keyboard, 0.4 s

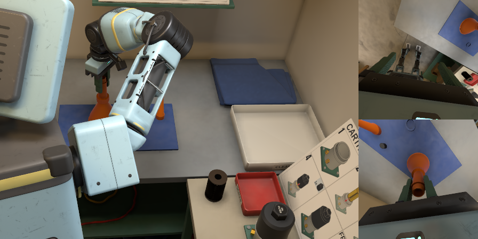R -157 964 1090, -1 100 0, -46 0 -89, 28. L -401 748 820, 0 100 0, 93 0 37, 110. Base. Camera 1129, 7 71 70, 100 -9 0

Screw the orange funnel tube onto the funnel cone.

R> r4 q16 z12
